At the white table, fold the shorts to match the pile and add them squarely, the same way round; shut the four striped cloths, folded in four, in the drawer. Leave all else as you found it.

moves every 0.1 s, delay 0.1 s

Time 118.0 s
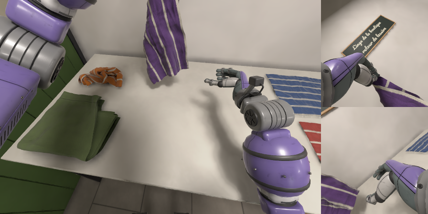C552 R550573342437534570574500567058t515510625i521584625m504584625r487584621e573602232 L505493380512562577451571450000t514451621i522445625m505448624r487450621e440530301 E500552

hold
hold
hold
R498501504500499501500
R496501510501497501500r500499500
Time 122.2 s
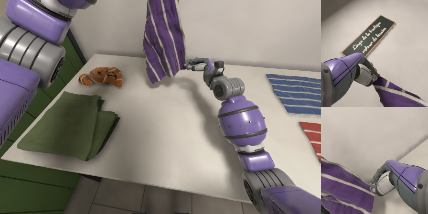C552 R530579371420526554556500583006t516538623i521558624m504560625r488560621e570596256 L505493380512562577451571450000t514451621i522445625m505448624r487450621e440530301 E500552

Rt500501500i500501500m499500500r500499500
Rt501510496i500495498m500498499r500498500
Rt503524488i499486494m501494497
Rt505533480i499479490m501490495
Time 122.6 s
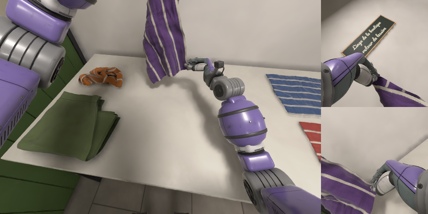C552 R530579371420526554556500583001t516542622i521557624m504558624r488557622e570596256 L505493380512562577451571450000t514451621i522445625m505448624r487450621e440530301 E500552

hold
Rm500492497
Rt505532481i500478490r500499500
Ri500477490
Rt505533481m500492497r500498500
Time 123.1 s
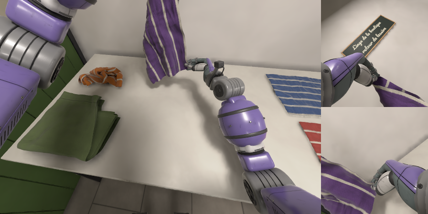C552 R530579371420526554556500583000t516543622i520558625m504555623r488555622e570596256 L505493380512562577451571450000t514451621i522445625m505448624r487450621e440530301 E500552

Ri497477489
Rt506529482m501491496r500498500
Ri496480490m501490496
hold
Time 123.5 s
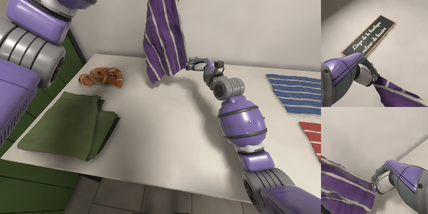C552 R530579371420526554556500583000t514549620i523554624m503555624r488553622e570596256 L505493380512562577451571450000t514451621i522445625m505448624r487450621e440530301 E500552

R504498498500500498500 L497502499499499499500
R509495495500500496500t506529482i496480490 L494504498498499498500
R514492492500499493500m502489495r500499500 L490507496497500497500
R519490491501499490500 L486511493495500496500
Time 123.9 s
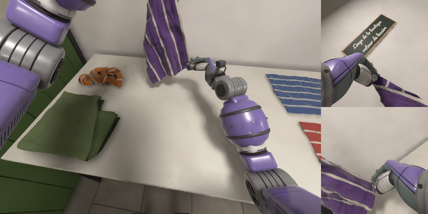C552 R531578370420528554556498583000t514549620i523554624m503555624r488552622e572595256 L504494380512563577452571449000t514451621i522445625m505448624r487450621e439531301 E500552

R521488490501499489500i497479490 L484512493494500495500
R521487489500498489500 L485512493494500495500
R521486489500498489500 L486514493494499495500
R520484490501499489500i498478489 L487515493494499495500
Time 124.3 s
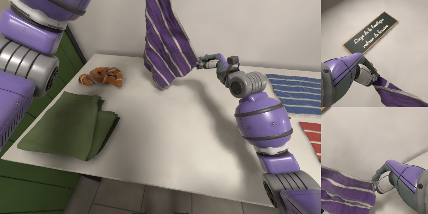C552 R540574365425540552553489584000t513549620i521554625m504556624r488551622e583592255 L498499376517568571457570443000t514451621i522445625m505448624r487450621e434536299 E500552

R519484490501499489500 L487516493494499495500
R519484489501498488500 L487516492493500495500
R518483489500498488500i497479489 L488517492493500495500
R518482490500499488500 L489517492494500495500
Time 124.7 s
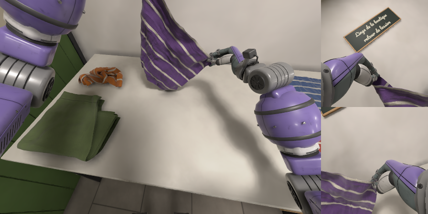C552 R549567361432551552549479585000t514550620i523553625m504556625r488551622e593586253 L492506373521573565463568437000t514451621i522445625m505448624r487450621e429542297 E500552

R517482490501499488500 L489518492494499495500
R516482490501498488500 L489519491493499495500
R516481490500498488500e523477497 L490519491493499495500
R516480490500499488500e522475497 L491520491493500495500
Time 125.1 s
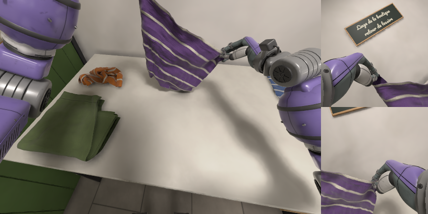C552 R557560356441563551542470586000t513550620i521554625m504556625r488551622e602578252 L488514369527577558469564430000t514451621i522445625m505448624r487450621e425548294 E500552

R515480490500499488500e519477497 L491521491494500495500
R514479490501498488500 L491522491494500494500
R513480490501498488500 L493522491493499494500
R512478490501498488500 L494522491493499495500
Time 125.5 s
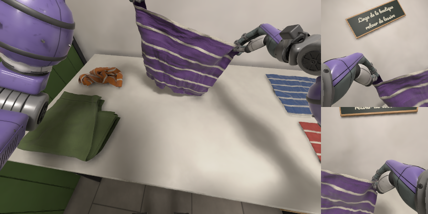C552 R564552352452572550534463586000t513550620i521554625m504556625r488551622e611568251 L484524365533579551474560424000t514451621i522445625m505448624r487450621e421555290 E500552

R511478490500499488500 L495523491494500495500
R511477491500499488500 L495524490494500495500
R509481493500499490500 L496520492494499496500
R507485494500499492500 L497515495495499497500
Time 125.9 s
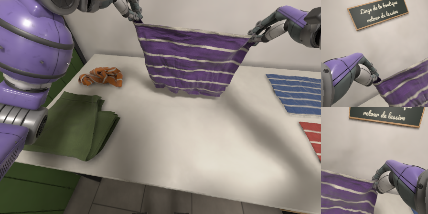C552 R569542347465579550525456586000t513550620i521554625m504556625r488551622e616558251 L482534360540581544479554419000t515451621i522445625m505448624r487450621e418562285 E500552

R505492497 L497508497
hold
hold
hold
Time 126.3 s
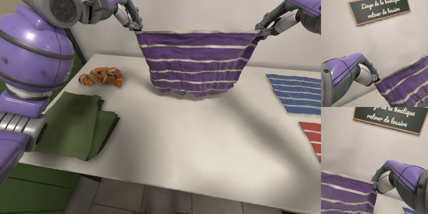C552 R571538346470581550521455587000t513551620i522554625m504556625r488551622e617554251 L482538358542581540482551416000t515450621i522445625m505448624r487450621e417565283 E500552

hold
hold
hold
hold
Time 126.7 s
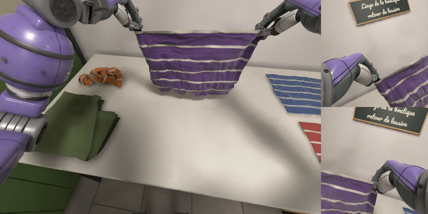C552 R571538346470581550521455587000t513551620i522554625m504556625r488551622e617554251 L482538358542581540482551416000t515450621i522445625m505448624r487450621e417565283 E500552

hold
hold
hold
hold
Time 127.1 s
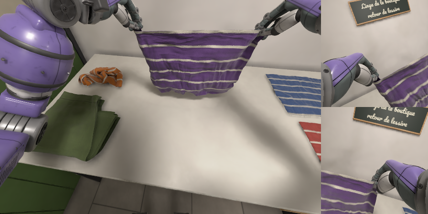C552 R571538346470581550521455587000t513551620i522554625m504556625r488551622e617554251 L482538358542581540482551416000t515450621i522445625m505448624r487450621e417565283 E500552

hold
hold
hold
hold
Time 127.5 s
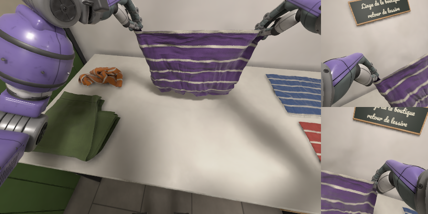C552 R571538346470581550521455587000t513551620i522554625m504556625r488551622e617554251 L482538358542581540482551416000t515450621i522445625m505448624r487450621e417565283 E500552

hold
hold
hold
hold
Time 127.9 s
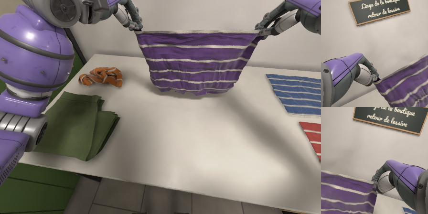C552 R571538346470581550521455587000t513551620i522554625m504556625r488551622e617554251 L482538358542581540482551416000t515450621i522445625m505448624r487450621e417565283 E500552

hold
hold
hold
hold
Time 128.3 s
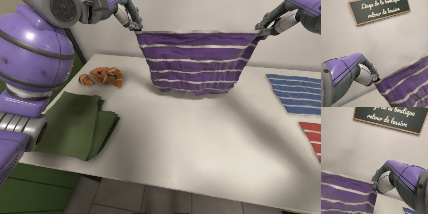C552 R571538346470581550521455587000t513551620i522554625m504556625r488551622e617554251 L482538358542581540482551416000t515450621i522445625m505448624r487450621e417565283 E500552

hold
hold
R503500507 L499500508499497500500
R504501514 L500500514498493500500
R504502521 L502501522496489500500
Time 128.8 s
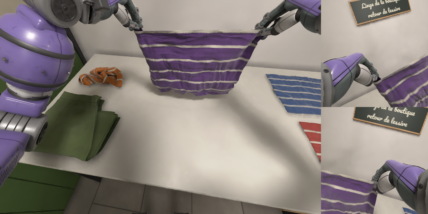C552 R571538347470581550521455587000t513551620i522554625m504556625r488551622e617555252 L482538359542581540483551415000t515450621i522445625m505448624r487450621e418565284 E500552

R504503527 L503502527495486499500
R504503530 L505502529495485499500
R504503529501500500500 L505502529495484500500
R504505527 L504504527496484500500
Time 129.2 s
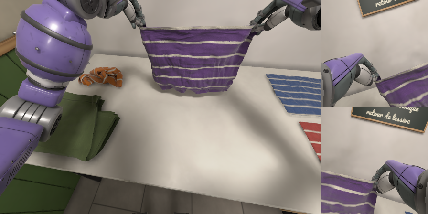C552 R572539357470582550521455587000t513551620i522554625m504556625r488551622e613556260 L484539369536584542500544410000t515450621i522445626m505448624r487450621e426562289 E500552

R503507525501501500500 L504505525497483499500
R503509524502501500500 L503507524498483499500e521491509
R504509523 L503508522499483499500
R503510523 L504508522499483499500
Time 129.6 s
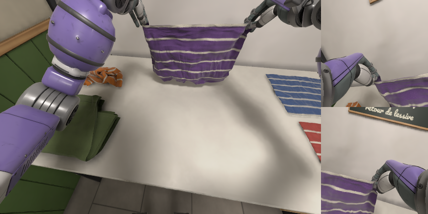C552 R573542368471581551521453586000t513551620i522554625m504556625r488551622e608558266 L485542380527586544523539411000t515450621i522445625m505448624r487450621e437558294 E500552

R503510522502500500500 L504508521499483499500
R502512516 L503510515499485499500
R501513508502501500500 L501512507499486499500
R499515494502501499500 L499514494500489498500
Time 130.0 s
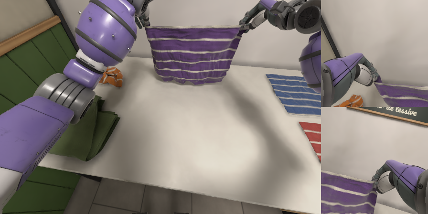C552 R574546377471580552521452585000t513551620i521554625m504556625r488551622e604559270 L486546389517586548544537418000t515450621i522445625m505448624r487450621e447555297 E500552

R497517483502501499500 L497517483500492498500
R497517478502501499500 L496517478500493498500
R497517477502500499500 L496518477500493498500
R497519477502500499500 L497519477500492498500e494518491
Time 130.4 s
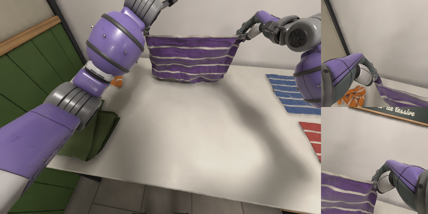C552 R574553371473579555522449583000t513551620i521554625m504556625r488551622e606564263 L485553384513586550557535425000t515450621i522445625m505448624r487450621e448561295 E500552

R497518478 L497518478500492498500
R496518478501501499500 L496518478500493498500
R497518478502501499500 L496518478499493498500
R497519477 L497519478499493498500
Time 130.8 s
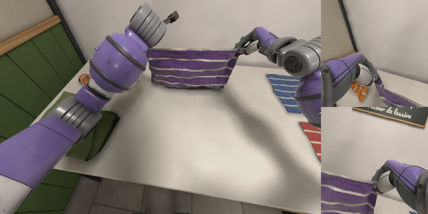C552 R572561362474578558522446582000t513551620i521554625m504556625r488551622e609569252 L484560374510585552566533432000t515450621i522445625m505448624r487450621e446569290 E500552

R497518478501500499500 L497517478500493498500
R497515482501500499500e503505479 L497514482500494498500
R498510488e502503485 L498511488500495499500
R499505494e501501493 L499506494
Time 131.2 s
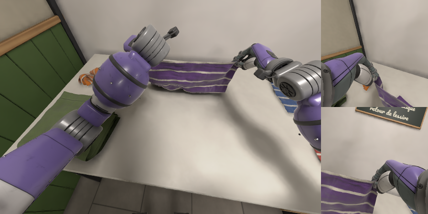C552 R571568353475576560521444580000t513551620i521554625m504556625r488551622e611573242 L482568365508585553573531439000t515450621i522445625m505448624r487450621e446576285 E500552

R500502498500500500500e501501497
Re501500499 L500500500499500500500
hold
hold
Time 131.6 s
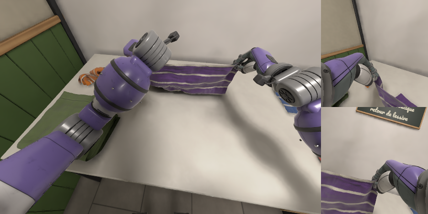C552 R571569351476576560521444580000t513551620i521554625m504556625r488551622e611573240 L482569363507585553575531441000t515450621i522445625m505448624r487450621e446577285 E500552

hold
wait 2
R499504496 L499504496
R499509490501501499500 L498508491500499499500
R498513484502501498500 L497513485501498499500
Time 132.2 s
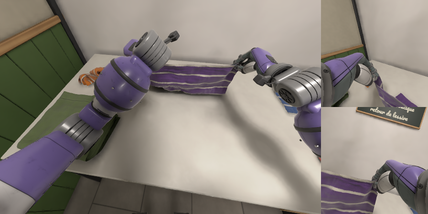C552 R571570350476576560521444580000t513551620i521554625m504556625r488551622e611573239 L482570362507585552575530441000t515450621i522445625m505448624r487450621e446577284 E500552

R497516481502501498500 L497516481501498499500
R497518479501501498500 L497518479500497498500e491513486
R497518479501501498500 L496518479500497498500
R497519479501501498500 L496519479501498499500
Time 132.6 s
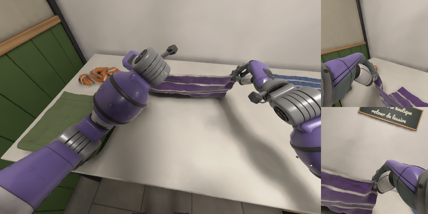C552 R570576343479575562521442578000t513551620i521554625m504556625r488551622e609578230 L481576355508584553577529443000t515450621i522445625m505448624r487450621e443583279 E500552

R497519479502501498500 L496519479501498499500
R497518479502500498500 L497518479500497498500
R497519479501501498500 L497518479e499516480
R497519479501501498500 L496518479500498499500e501518475
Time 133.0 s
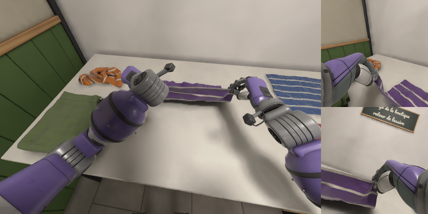C552 R569584333481574564520439577000t513551620i521554625m504556625r488551622e604583218 L480584346508583555580528446000t515450621i522445625m505448624r487450621e440589271 E500552

R497518479502501498500 L496518480501497499500e500516475
R497518479501501498500 L497518479e500515474
R497519479501501498500 L497518479500499499500e501515471
R497518478501500498500 L497518479500499499500e503515468
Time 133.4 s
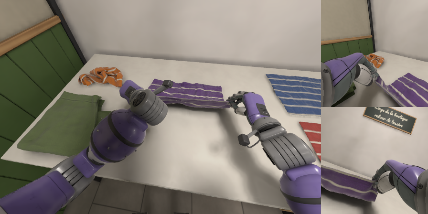C552 R567592324485574566520437575000t513551620i521554625m504556625r488551622e597587205 L478592337507583556582527449000t515450621i522445625m505448624r487450621e440596260 E500552

R497518478 L497517478e502514468
R497518479500501499500 L496517478e498511470
R497518479501501498500 L496517479501500500500e497509470
R497517478 L496517479e498508468
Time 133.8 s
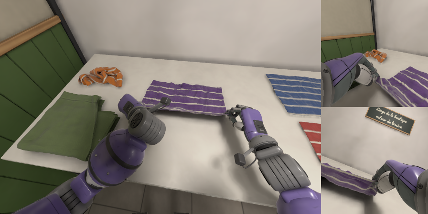C552 R566600315487573567519436574000t513551620i521554625m504556625r488551622e589587193 L477600327508583556582526449000t515450621i522445625m505448624r487450621e440602247 E500552

R498518478500500499500 L497516478e496505470
R498518479500501499500 L497516479
R497517480501501499500 L496516480
R497514483 L497513483
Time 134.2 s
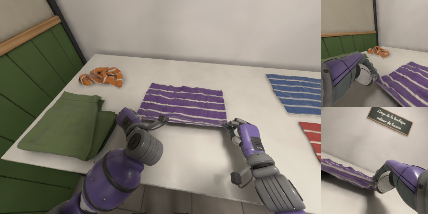C552 R565608306489573568518434573000t513551620i521554625m504556625r488551622e579586182 L475607318508582556582527450000t515450621i522445625m505448624r487450621e438604234 E500552

R499510487500500499500 L498510487
R500506494 L499505494
hold
R500500500
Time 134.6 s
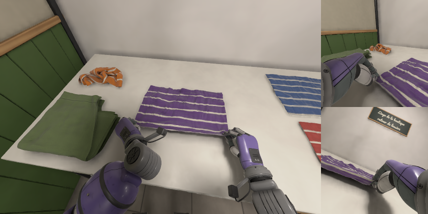C552 R564612300490572568517434573000t513551620i521554625m504556625r488551622e572585176 L475611312508582556582527450000t515450621i522445625m505448624r487450621e436604228 E500552

hold
Rt507526484 Lt505472483
Rt506519490i498483492m501490496r500501500 Lt504480489i498519492m500506497r500499500
R501500500499500500500t503500500i499495498m500497499r500505500 L499501500t501498499i499507497m499500500r500495500
R501500500498500500500t503486504i500503500m500502500r500508500 L499501500501500500500t501513503i501498499m499494501r500491500
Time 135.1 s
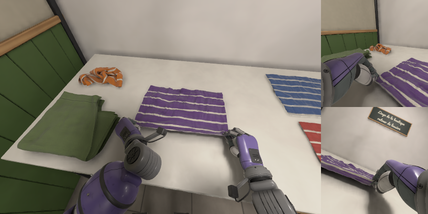C552 R564613300490573568517434573000t512551620i520555625m504557625r488552622e572585176 L475611312508582556582527450000t514450621i519443626m504448624r487450621e436604228 E500552

R501500499497500500500t503484505i501503500r500506500 L499501500t501514504i502500499m500495501r500494500
R501500499497500500500t504479505i500506500m500505500r500507500 L499501500t501519504i500494500m500490501r500492500
R501499499497500500500t501491502i500504500m500503500r500503500 L499501500t500509502i500497501m500496501r500497500
R501499499497499501500t500494500i500506500m500505500r500506500 L498501499499500500500t500507500i500493500m500494500r500493500
